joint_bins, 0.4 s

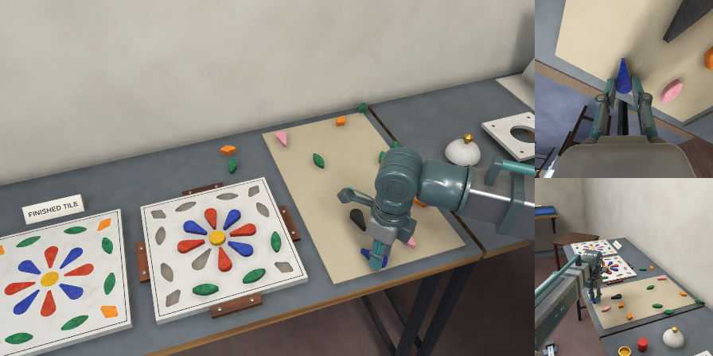R joints -41 91 36 42 0 -91 15, 453 356 28, 0 0 -100, 44 -90 0, 26. Torso joints 557. Base. Camera 69 776 780, 65 -30 -70, -46 -89 -4

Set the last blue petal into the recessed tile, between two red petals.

126 138 133 133 128 118 138 45 128 128 128 128
